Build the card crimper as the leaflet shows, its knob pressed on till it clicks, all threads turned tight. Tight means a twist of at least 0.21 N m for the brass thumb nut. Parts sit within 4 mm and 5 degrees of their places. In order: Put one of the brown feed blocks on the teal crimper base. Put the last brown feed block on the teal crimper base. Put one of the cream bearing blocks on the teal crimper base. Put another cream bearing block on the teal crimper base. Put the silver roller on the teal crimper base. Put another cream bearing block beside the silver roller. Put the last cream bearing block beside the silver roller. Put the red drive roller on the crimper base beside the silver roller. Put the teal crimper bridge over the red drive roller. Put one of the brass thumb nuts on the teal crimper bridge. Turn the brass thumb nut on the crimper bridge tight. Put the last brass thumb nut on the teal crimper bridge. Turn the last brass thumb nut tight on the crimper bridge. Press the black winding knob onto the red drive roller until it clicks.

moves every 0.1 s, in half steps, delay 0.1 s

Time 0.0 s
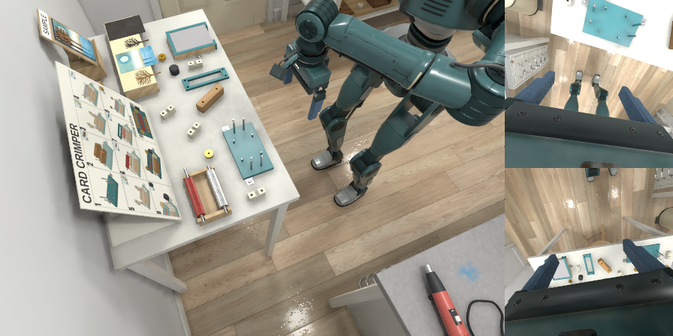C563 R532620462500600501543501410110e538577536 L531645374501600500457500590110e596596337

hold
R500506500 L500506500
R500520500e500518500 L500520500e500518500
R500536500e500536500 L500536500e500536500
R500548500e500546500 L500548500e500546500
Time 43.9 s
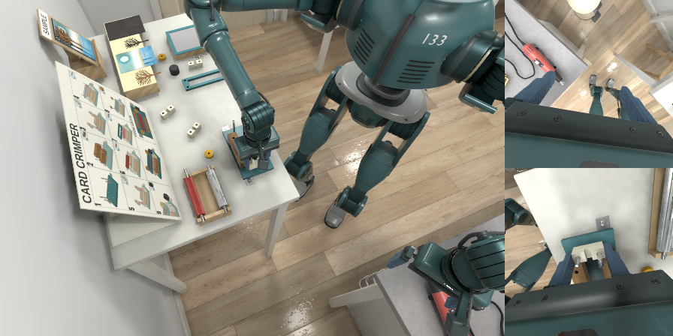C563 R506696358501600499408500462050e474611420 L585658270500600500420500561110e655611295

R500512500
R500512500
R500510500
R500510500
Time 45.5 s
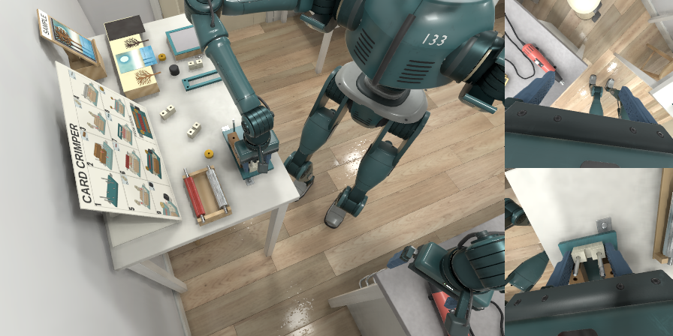C563 R506700358501600500408500462059e474613419 L585658270500600500420500561110e655611295

R500492500
R501470499
R501442499
R501414499
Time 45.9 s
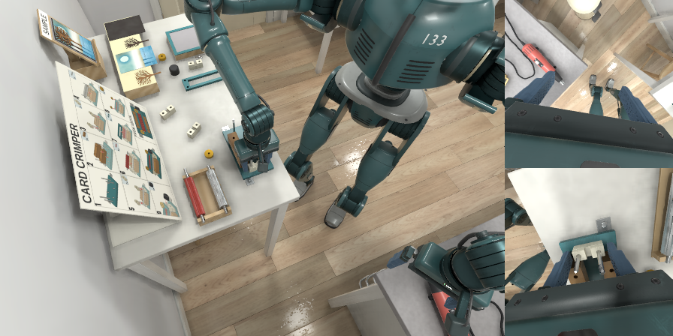C563 R506698358501600500408500462061e474612419 L585658270500600500420500561110e655611295

R486404508500498500515
R456414532500492500500
R423440555500488500500e491480592
R404470570500484500500e494496603
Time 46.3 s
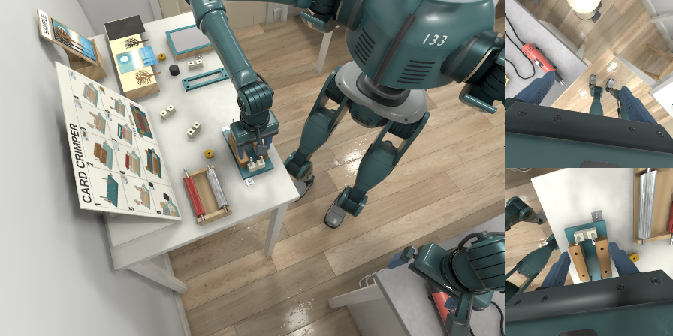C563 R503679361500600499409500460071e473605428 L585658270500600500420500561110e655611295

R397492574501484499500
R392500576503482500500
R392502576501480501500
R392502579501480501500
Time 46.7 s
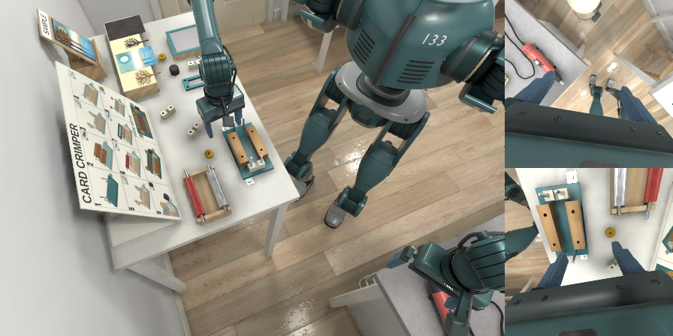C563 R481675376501600499414501449076e472606450 L585658270500600500420500561110e655611295

R392502579501480501500
R392506576501480501500e516512557
R394514574501482501500
R397524574501482501500
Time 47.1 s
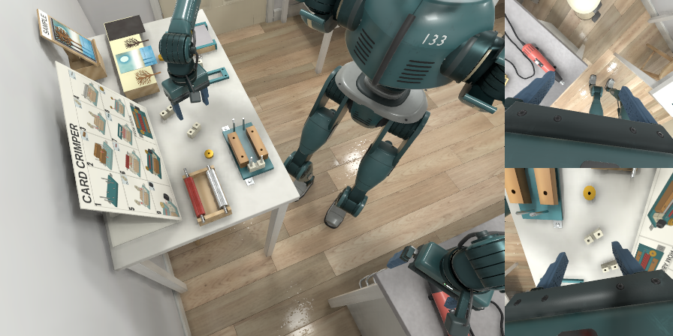C563 R458676392501600500422501437076e475611465 L585658270500600500420500561110e655611295

R405540569501484501500
R424554554500486503500
R447560537500490503500
R471554519501494501500
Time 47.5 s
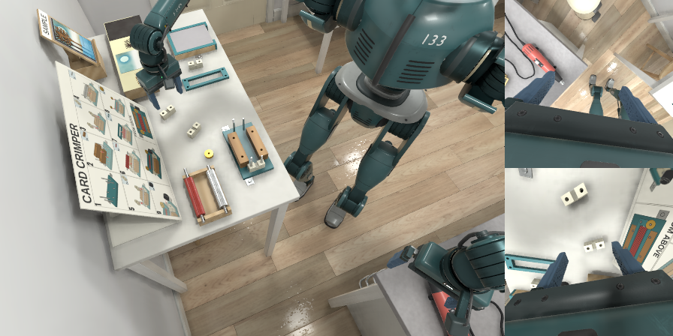C563 R438684406501600500430500428076e476614469 L585658270500600500420500561110e655611295

R489540505501496501500
R497520500
hold
hold
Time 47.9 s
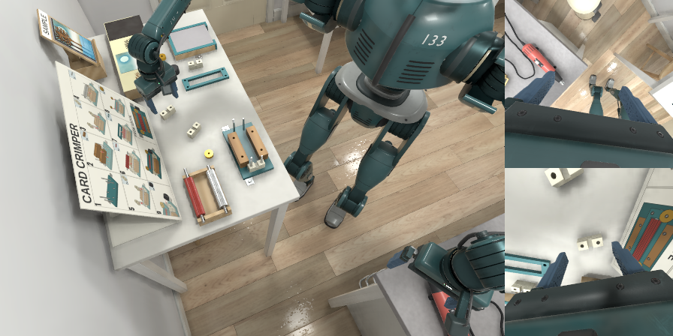C563 R434692408500600500433500426076e476616468 L585658270500600500420500561110e655611295

R499514499
R499530499
R499542499
R499542499
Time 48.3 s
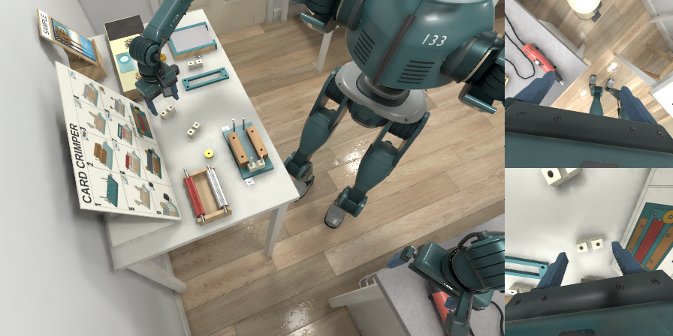C563 R434695408500600500433500426076e475617467 L585658270500600500420500561110e655611295

R499536499
R500526500e499498487
hold
hold
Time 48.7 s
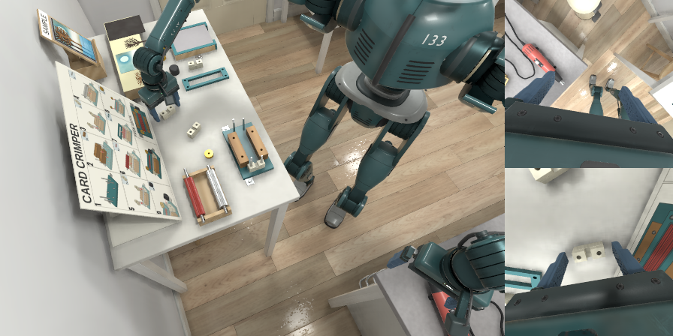C563 R434703408500600500433500426076e474618464 L585658270500600500420500561110e655611295

R500500500
R500500500500500500460
R500500500500500500460
R500500500500500500460
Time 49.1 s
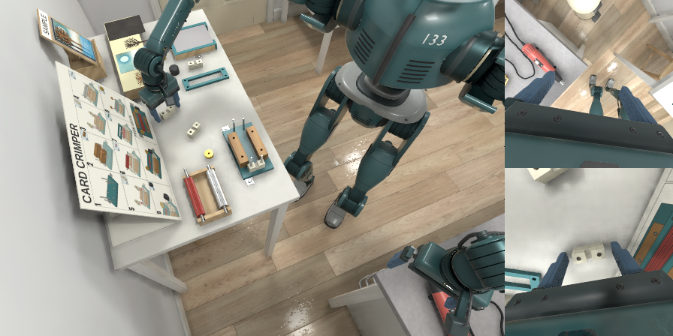C563 R434703408500600500433500426069e474617464 L585658270500600500420500561110e655611295

R500500500500500500460
R500500500500500500460
R500500500500500500490
R500500500500500500490
R500500500500500500490
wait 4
R500480500
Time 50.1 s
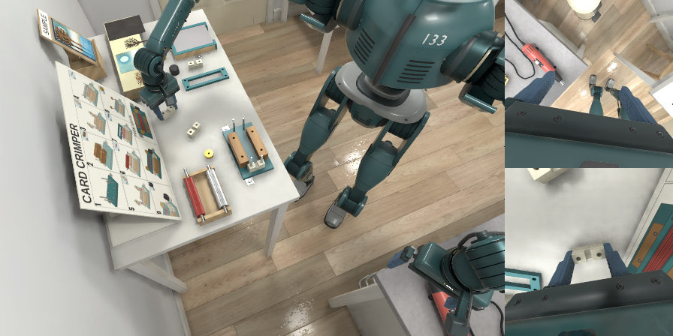C563 R434703408500600500433500426050e474617464 L585658270500600500420500561110e655611295

R504456499500504500500
R516434493500508500500
R530424491500512500500
R555422483500516500500
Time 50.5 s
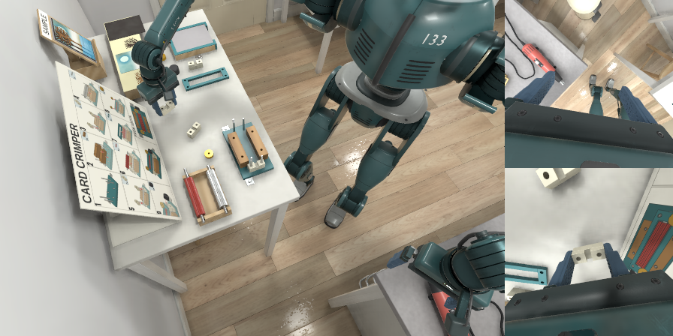C563 R435695407500600500431500428050e475616467 L585658270500600500420500561110e655611295

R578428475500518500500
R595444469501522499500
R607460467500524497500
R611472465500524497500
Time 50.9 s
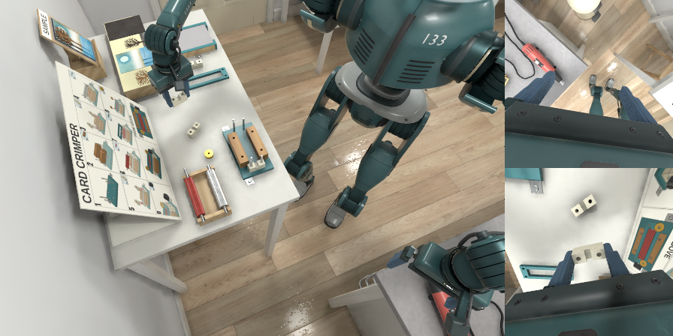C563 R450680403499600500422499438050e478615473 L585658270500600500420500561110e655611295

R614480465499522499500
R614488465499522499500e493484481
R611494465500520497500
R595498469501516499500
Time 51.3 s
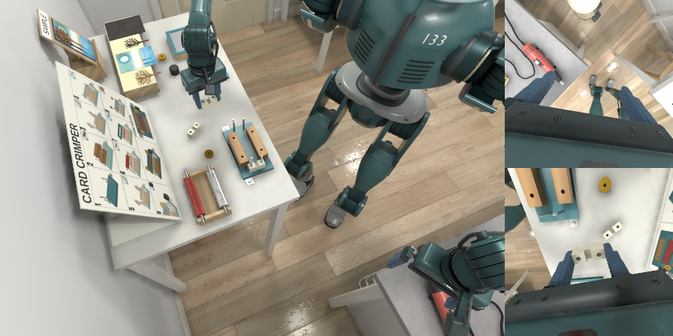C563 R474676396499600500412499452050e477613472 L585658270500600500420500561110e655611295

R581504475501512499500
R558512483499510499500
R534520489499506499500
R516520496
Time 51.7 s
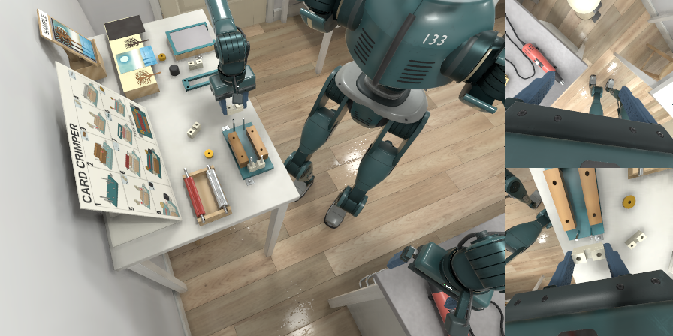C563 R491676391499600500408500461050e475610464 L585658270500600500420500561110e655611295

R504512499
R501506499
hold
hold
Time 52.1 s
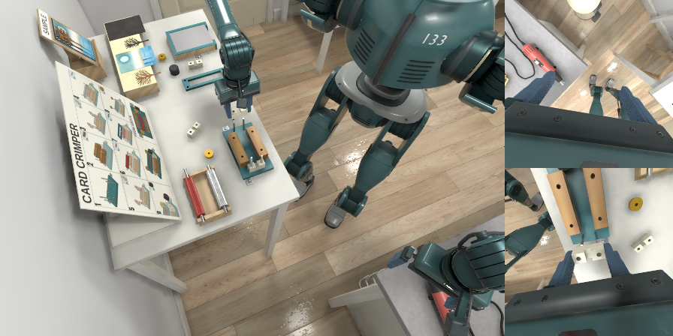C563 R493679390500600500408500462050e474611462 L585658270500600500420500561110e655611295

hold
R499502501
R499506499
R499510499
R499512499
